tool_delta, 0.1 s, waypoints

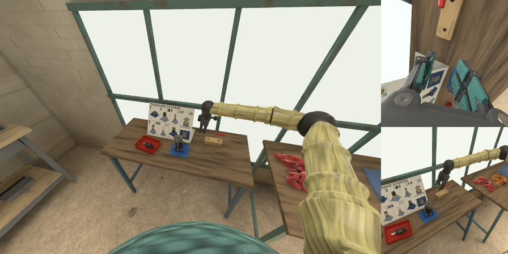R 93 623 726, -6 95 29, -24 27 -93, 45. Camera 829, 0 64 77, 100 0 0

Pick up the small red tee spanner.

R546480512493503500500
